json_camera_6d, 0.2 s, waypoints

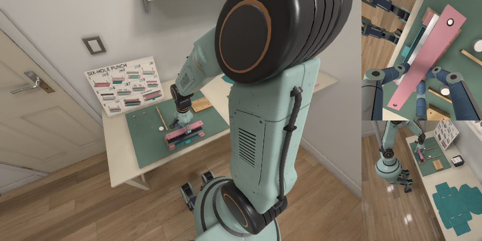R 17 41 676, 5 63 78, -43 -69 58, 27, tips 0 -33 146, 11 8 145, -17 8 144. Base. Head -26 56. Camera 1469, 0 -56 -83
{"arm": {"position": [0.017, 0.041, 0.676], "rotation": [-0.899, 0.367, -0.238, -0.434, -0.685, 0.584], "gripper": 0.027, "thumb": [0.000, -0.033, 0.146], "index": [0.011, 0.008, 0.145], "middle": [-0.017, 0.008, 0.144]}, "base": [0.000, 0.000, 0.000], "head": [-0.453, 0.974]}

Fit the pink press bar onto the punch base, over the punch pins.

{"arm": {"position": [0.017, 0.042, 0.675], "rotation": [-0.899, 0.367, -0.238, -0.435, -0.685, 0.585], "gripper": 0.012, "thumb": [0.000, -0.017, 0.141], "index": [0.009, -0.004, 0.141], "middle": [-0.017, 0.003, 0.143]}, "base": [0.000, 0.000, 0.000], "head": [-0.453, 0.974]}
